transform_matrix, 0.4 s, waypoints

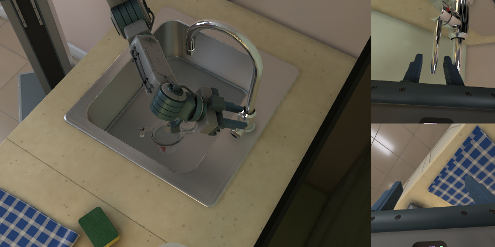R 724 -239 1084, 0 0 -100, 0 100 0, 110. L 685 575 1082, 7 85 -52, -100 9 1, 36. Camera 1224 318 2055, -49 11 -87, 21 98 0
right matrix: -1.000 0.000 -0.002 0.724 0.000 1.000 -0.001 -0.239 0.002 -0.001 -1.000 1.084; gripper: 0.110
left matrix: -0.051 -0.996 0.070 0.685 -0.514 0.086 0.853 0.575 -0.856 0.007 -0.517 1.082; gripper: 0.036

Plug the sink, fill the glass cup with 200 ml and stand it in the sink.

right matrix: -1.000 0.000 -0.001 0.724 0.000 1.000 0.000 -0.239 0.001 0.000 -1.000 1.084
left matrix: -0.053 -0.996 0.069 0.679 -0.515 0.087 0.852 0.507 -0.855 0.009 -0.518 1.133; gripper: 0.060
